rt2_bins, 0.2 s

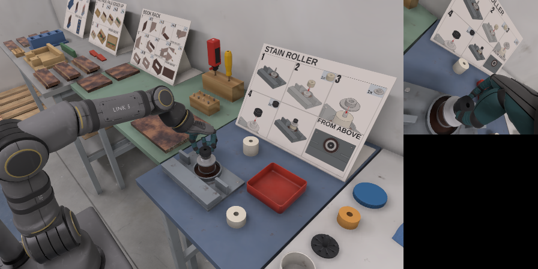R 489 -38 97, -1 0 -100, 88 -47 -1, 17, tips 15 19 104, 12 59 105, 6 37 55. Base. Camera 119 -555 630, 46 65 -60, 77 -63 -9

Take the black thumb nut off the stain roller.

0 128 128 128 128 127 210 249 127 127 128 128 128 128 128 128 127 128 128 128
